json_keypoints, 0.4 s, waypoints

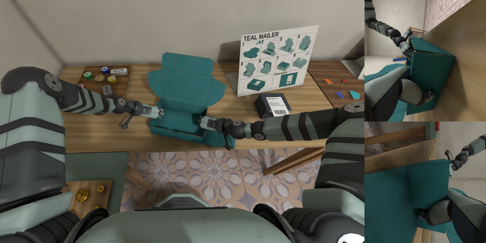R 496 -118 21, 61 1 -79, 16 98 14, 0, tips 9 32 104, 17 41 105, 4 43 106, -11 44 102. L 539 109 32, 46 -22 -86, 24 96 -12, 5, tips 12 -27 104, 18 -43 105, 3 -45 105, -10 -46 103. Base. Head -1 58. Camera 124 -2 643, 53 -1 -85, -2 -100 0
{"right": {"points": [423.4, -119.5, 116.6, 494.7, -127.5, 19.9, 498.0, -108.0, 22.7], "thumb": [9.2, 32.4, 103.5], "index": [17.4, 41.3, 105.2], "middle": [4.3, 42.9, 106.2], "ring": [-11.3, 43.7, 102.1]}, "left": {"points": [483.7, 135.1, 135.1, 542.1, 120.8, 30.5, 536.2, 97.2, 33.4], "thumb": [12.4, -27.0, 104.3], "index": [17.7, -43.4, 104.9], "middle": [3.0, -44.9, 104.9], "ring": [-10.5, -46.0, 102.6]}, "base": [0.0, 0.0, 0.000], "head": [-0.023, 1.012]}

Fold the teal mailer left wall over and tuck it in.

{"right": {"points": [423.7, -119.6, 115.9, 494.8, -127.6, 19.1, 498.0, -108.0, 21.9], "thumb": [10.9, 61.3, 88.6], "index": [15.4, 20.8, 94.4], "middle": [4.3, 31.8, 100.2], "ring": [-10.6, 41.8, 101.6]}, "left": {"points": [483.7, 135.1, 141.0, 541.5, 118.5, 36.7, 536.8, 99.2, 39.0], "thumb": [15.3, -47.1, 96.7], "index": [16.7, -32.6, 100.1], "middle": [3.5, -39.2, 102.1], "ring": [-10.0, -42.3, 101.3]}, "base": [0.0, -0.1, 0.000], "head": [-0.022, 1.012]}
